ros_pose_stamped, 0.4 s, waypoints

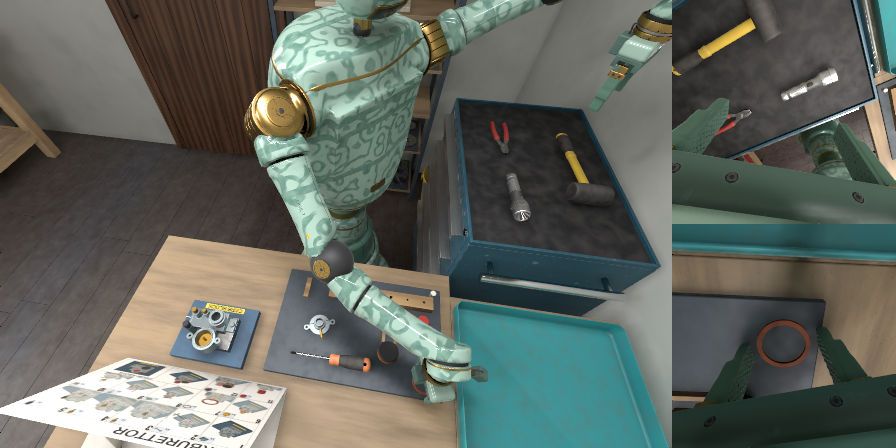R 574 -250 24, 0 1 -100, 82 -58 0, 66. L 458 361 476, 0 0 -100, 0 -100 0, 110. Base. Camera 554 -514 867, -45 39 -80, 66 75 0
right_pose: {position: {x: 0.5738, y: -0.2495, z: 0.0245}, orientation: {x: -0.887, y: -0.461, z: -0.002, w: 0.002}}
right_gripper: {position: 0.0661}
left_pose: {position: {x: 0.4580, y: 0.3611, z: 0.4761}, orientation: {x: 1.000, y: 0.001, z: 0.001, w: 0.001}}
left_gripper: {position: 0.1100}
base: {forward: 0.0000, left: 0.0000, turn_left: 0.000}

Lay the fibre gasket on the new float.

right_pose: {position: {x: 0.5727, y: -0.2498, z: 0.0236}, orientation: {x: -0.888, y: -0.461, z: -0.003, w: 0.002}}
right_gripper: {position: 0.0260}
left_pose: {position: {x: 0.4582, y: 0.3612, z: 0.4759}, orientation: {x: 1.000, y: 0.001, z: 0.001, w: 0.001}}
base: {forward: 0.0002, left: 0.0001, turn_left: 0.000}
